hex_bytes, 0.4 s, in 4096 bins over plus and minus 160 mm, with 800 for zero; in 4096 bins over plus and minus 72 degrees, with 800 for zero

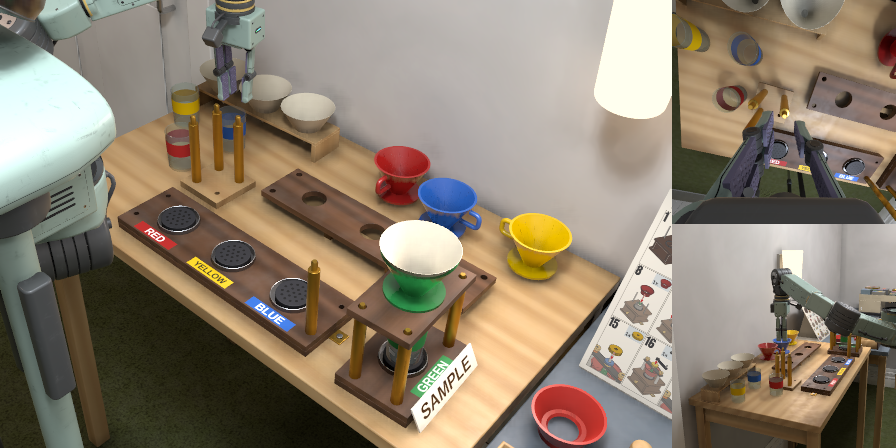R -132 696 1232, 0 100 0, 90 0 -43, 26. Base. Camera 906, 4 62 78, 100 -6 0

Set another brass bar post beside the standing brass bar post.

7F780C8CE800800800C7E800800800
